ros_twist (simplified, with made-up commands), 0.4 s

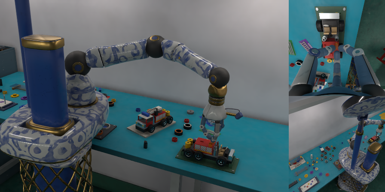R 56 -589 118, 0 0 -100, -81 58 0, 6, tips 0 -13 146, 11 7 147, -6 4 142. Base. Camera -1096 -694 757, 87 30 -39, 33 -94 2

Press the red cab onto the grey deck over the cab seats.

twist: {linear: {x: -0.001, y: 0.001, z: 0.003}, angular: {x: 0.00, y: 0.00, z: 0.00}}
gripper: {position: 0.011}
thumb: {thumb_x: 0.000, thumb_y: 0.000, thumb_z: 0.000}
index: {index_x: 0.000, index_y: 0.000, index_z: 0.000}
middle: {middle_x: -0.008, middle_y: 0.005, middle_z: 0.006}
cmd_vel: {linear: {x: 0.000, y: 0.001}, angular: {z: 0.001}}
